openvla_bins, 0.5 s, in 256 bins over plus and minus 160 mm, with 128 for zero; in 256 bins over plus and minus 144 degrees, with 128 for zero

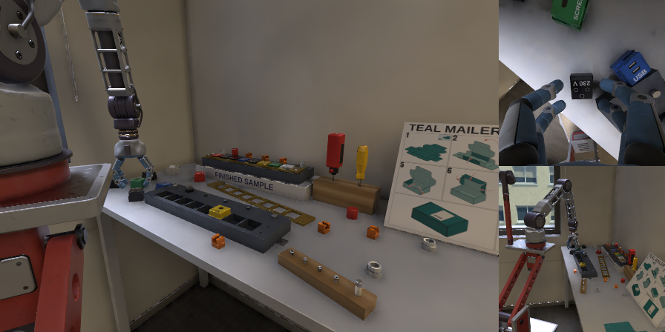R -393 54 837, 1 97 25, 97 -7 24, 54, tips 18 -35 147, 18 35 146, -18 35 146, -18 -35 146. Camera 324, -1 -97 -25

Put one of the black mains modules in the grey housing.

129 147 132 128 128 128 79 128 135 127 128 118 126 128 118 127 128 138 127
